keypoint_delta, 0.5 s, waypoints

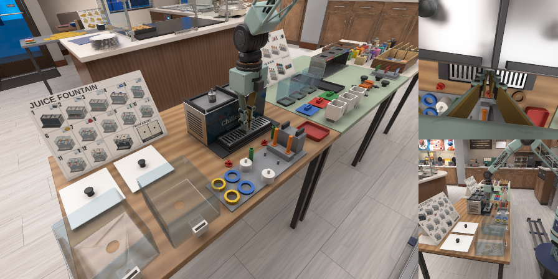R 125 497 739, 0 100 -1, 79 0 62, 5. Base. Camera 558, -4 61 79, 100 6 0

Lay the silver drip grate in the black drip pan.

R500500500490500492510500508
